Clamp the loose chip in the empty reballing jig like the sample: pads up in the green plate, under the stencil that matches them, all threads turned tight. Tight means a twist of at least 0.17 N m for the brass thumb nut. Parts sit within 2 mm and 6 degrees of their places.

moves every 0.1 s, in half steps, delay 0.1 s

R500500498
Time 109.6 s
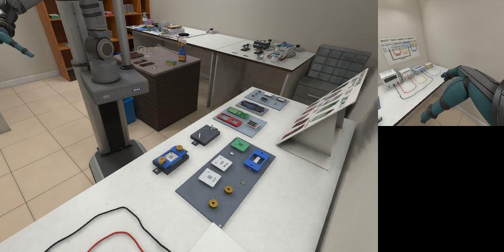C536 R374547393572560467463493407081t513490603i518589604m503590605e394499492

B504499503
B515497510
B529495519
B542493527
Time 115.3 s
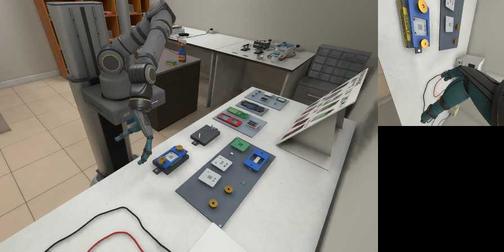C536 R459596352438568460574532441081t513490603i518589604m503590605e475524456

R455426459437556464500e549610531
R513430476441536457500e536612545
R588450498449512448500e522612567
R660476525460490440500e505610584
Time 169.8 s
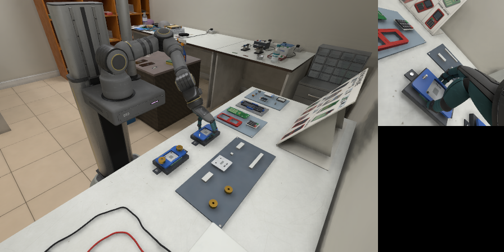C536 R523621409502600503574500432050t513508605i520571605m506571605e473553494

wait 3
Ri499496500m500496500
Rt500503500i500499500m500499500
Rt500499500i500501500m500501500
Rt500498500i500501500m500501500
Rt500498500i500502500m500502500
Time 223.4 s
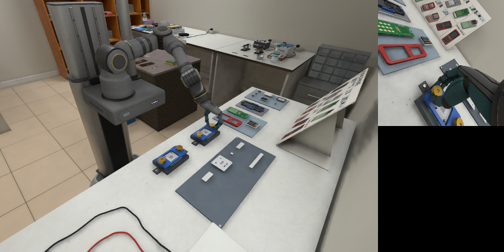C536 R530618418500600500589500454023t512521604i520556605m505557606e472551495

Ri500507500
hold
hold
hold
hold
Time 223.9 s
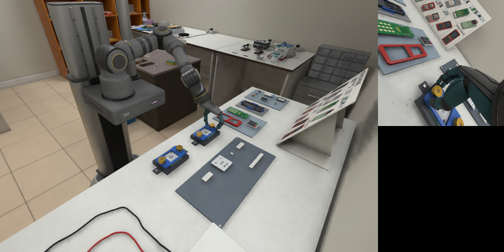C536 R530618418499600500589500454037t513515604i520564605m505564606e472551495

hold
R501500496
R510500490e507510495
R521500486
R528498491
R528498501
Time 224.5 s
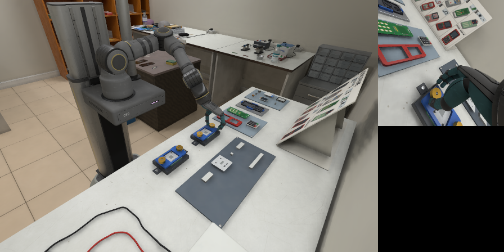C536 R532618416499600500589501454038t513513604i520564605m505564606e473552494

R528498505
R526500501t501507500
R524500490t502511500
R521500484t504515500
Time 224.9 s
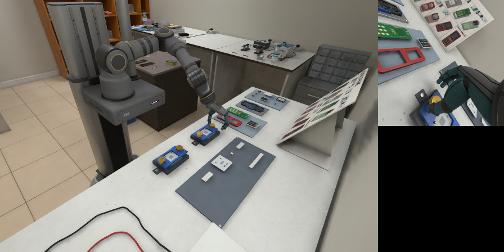C536 R536618417499600500589501454049t510503604i520564605m505564606e474552492

R515498476t504520500
R507498471t503525499
R498500469t502530498
R491500474t499534497
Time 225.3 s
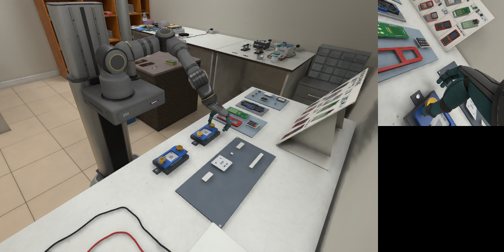C536 R536618414499600500589501454055t517496604i520564605m505564606e476552490

R485500481t496537496
R482498489t493539495
R484498497t492539494
R489498504t491538492e489502518
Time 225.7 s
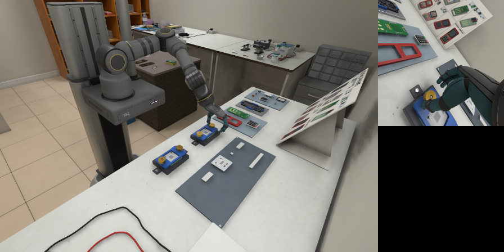C536 R533618414499600501589501454044t521507605i520564605m505564606e476551490

R498498510t492536491
R510498514t494533491
R519498518t502525492
R525498519t505513495
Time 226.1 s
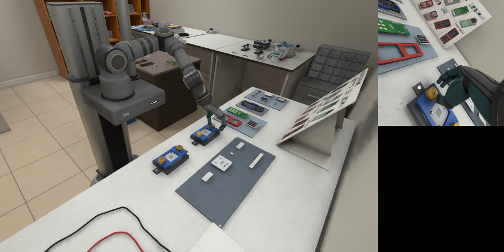C536 R533618415499600500589500454012t506539598i520564605m505564606e474552492

R524500513t506500500
R522500500t504481507
R518500489t503475508
R515500483t501478506
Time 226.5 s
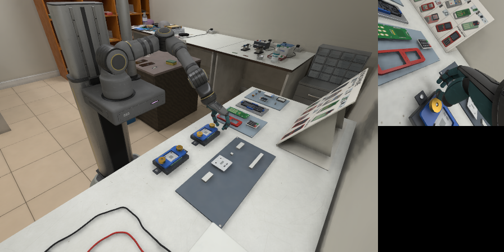C536 R537618417499600500589501454023t512528602i520564605m505564606e475552491

R506500477t500486502
R497500473t499488501
R484502475t498489501
R475502479t495489501
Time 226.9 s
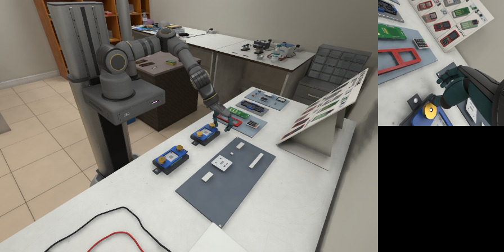C536 R538618414500600500589501454031t517520604i520564605m505564606e477552489

R468502488t493488501e497504506
R466502498t492484501
R472504511t493481501
R480502521500500500500t498481500
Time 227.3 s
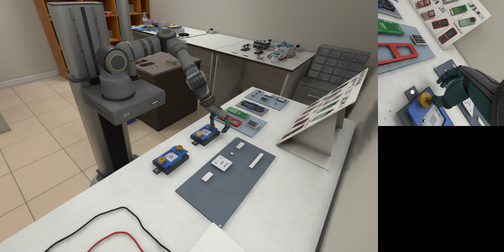C536 R533618412499600500589501454038t509514604i520564605m505564606e476552490

R494500523t501489499
R500498520t503500500
R493500517t503508501
R482500511t503509501
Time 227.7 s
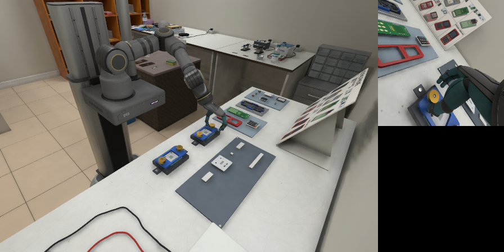C536 R532618416500600500588500453044t511507604i520564605m505564606e474551493

R478498508t502507500
R485498503500496500500
R493498503500462500500e513502486
R496500499500422502500
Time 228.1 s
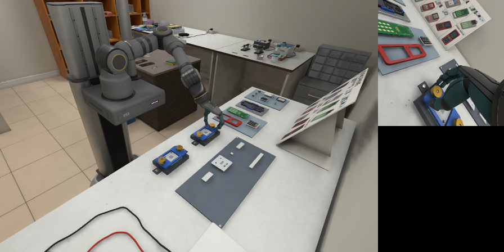C536 R530618418500600500591500459037t513514604i520564605m505564606e473551494

R498500498500394500500e552508428
R501500496502386500500
R500498498502416498500
R498498498502454498500
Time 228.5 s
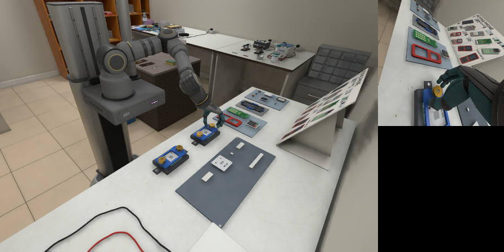C536 R530618417499600499598501519037t513514604i520564605m505564606e481552482

hold
R498498498
hold
Rt500502500i500498500m500497500
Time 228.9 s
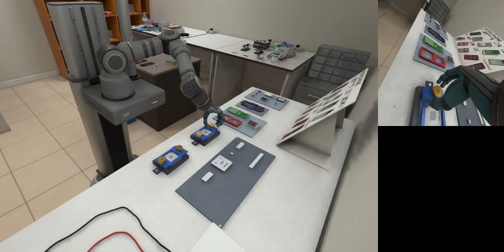C536 R530618417500600500597500526037t513514604i520564605m505564606e482552480

Rt500504500i500495500m500494500
Rt500504500
Rt500504500i500496500m500494499
Rt500504500i500496500m500494500
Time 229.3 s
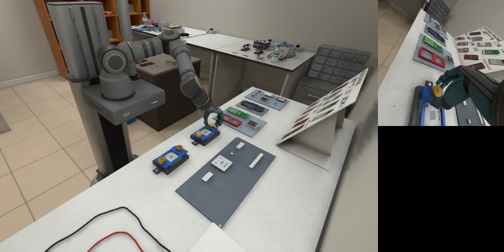C536 R530618417500600500597500526028t513518604i520559605m505558605e482552479

Rt500504500i500496500m500495500
Rt500504500i500496500m500495500
Rt500504500i500496500m500500499
Rt500502500i500495500
Ri500499500m500497499
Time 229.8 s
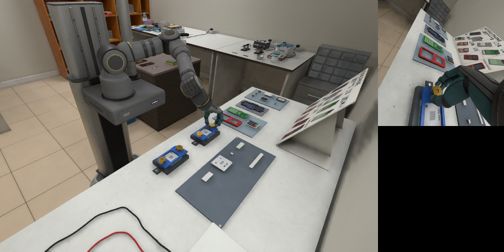C536 R530618417500600500597500526020t513522605i520554606m505555605e482552480

Rt500508498i499497499m500493499
Rt501513497i499495498m500492498
R498500500500502500500
R498500500500512500500t501513496i499494498m499492497
R498500500500526500500e490504523
R498500500500540500500
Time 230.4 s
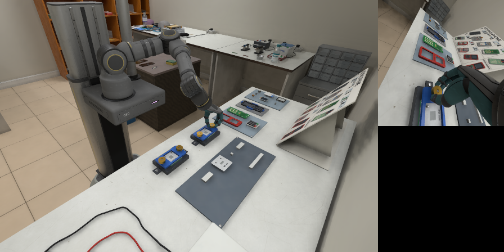C536 R530618417500600500597500524017t513523604i520553605m505553606e482552480

R498500500500552500500t501512497
R498500500500556500500t502514496i499494498m500491496
R498500500500556500500t502516496i499493498m500490496
R498498498500540500500t503517495i499492498m500489496e480502529
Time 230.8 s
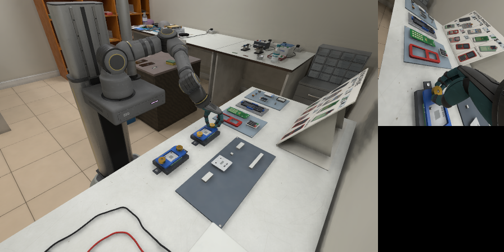C536 R530618418500600500600500496017t512524604i520553605m505554606e478551487

R498498498500522500500i499493498
Rt504517495m499488495
hold
hold
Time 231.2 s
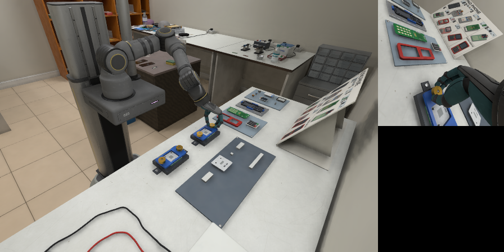C536 R530618418500600500598500478017t511524604i520552605m505554606e476551490

R498500500500514500500
R498500500500528500500
R500500500500540500500
R500498498500540500500
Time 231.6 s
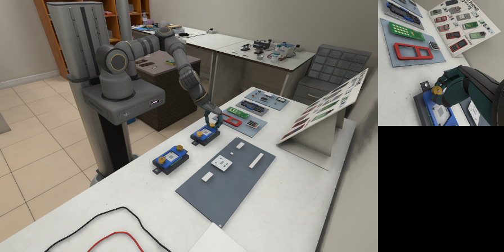C536 R530618418500600500596500471017t511524604i520552605m504554606e475551492

R500498500500530500500
Rt505517495i498492498
hold
hold
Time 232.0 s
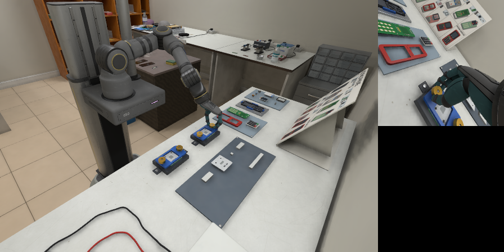C536 R530618418500600500589500454016t511524604i521552605m504553606e472551495

hold
R498500500500514500500
R500500500500528500500t506517495i498492497
R500500500500538500500e485502517
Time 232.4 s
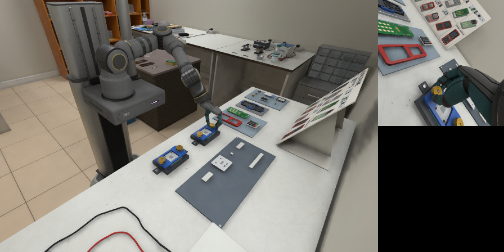C536 R530618418500600500588500452016t511524604i520552605m504553606e472550495

R500500500500540500500
R500500500500530500500
hold
Rt507517494
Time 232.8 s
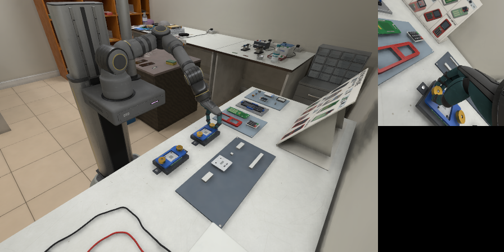C536 R530618418500600500575500434016t511524604i520552605m504553606e470551497

hold
hold
hold
R500498500500514500500
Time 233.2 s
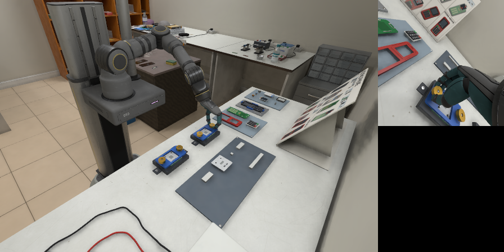C536 R530618418500600500574500433016t512524604i520552605m504553606e469551498

R500498500500528500500
R500500500502538500500e494522513
R500500500502540500500
R500500500500530500500
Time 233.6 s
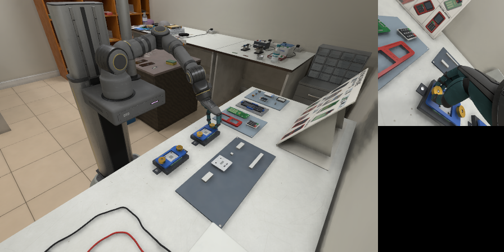C536 R530618418499600500562501422016t512524604i520552605m504553606e469554499

hold
hold
hold
hold
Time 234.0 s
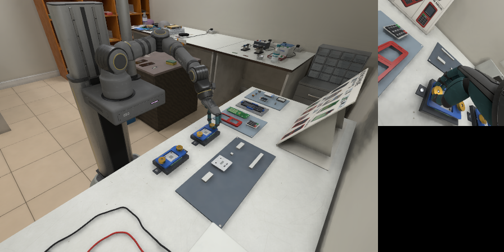C536 R530618418500600500554500416017t512524604i520552605m504554606e468555500

Rt503509498i499496499m501494498
Rt501500500i500499500m500499500
Rt500499500i500501500m500501500
Rt500499500i500502500m499501500
Rt500498500i500502500m500501500
Rt501497500i500503500m500502500
Rt501492500i500510500m500509499
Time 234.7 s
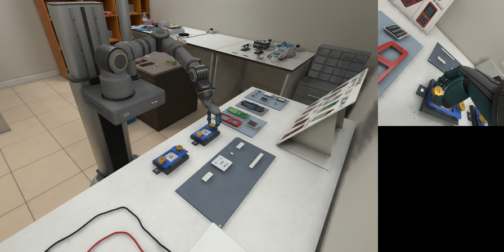C536 R530618418500600500554500416021t511522604i521554605m504556606e468555500

Rm501510498
Rm501506499
Rm501501500
hold
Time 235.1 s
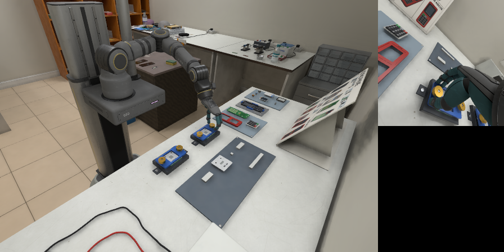C536 R530618418499600500554500416037t512515604i521564605m505565605e468555500

hold
R498498498
R497498495
R497498495500482500500
R497500495502448500500e510460481
R498500498502418500500
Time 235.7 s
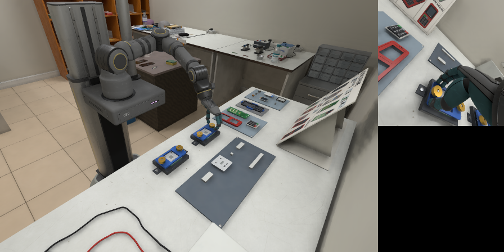C536 R530618418499600500563501423038t512514604i521564605m505565605e469552499

R498500498500404500500e530474457
R500498498498398498500
R500498498498396498500
R501498496500396498500e550504430
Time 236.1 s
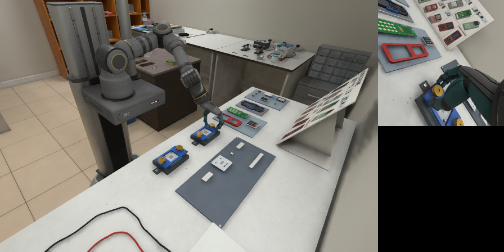C536 R530618418499600500596501472038t512514604i521564605m505565605e474548491

R501498496502396498500
R498498498502414500500
R498498498502448500500
hold
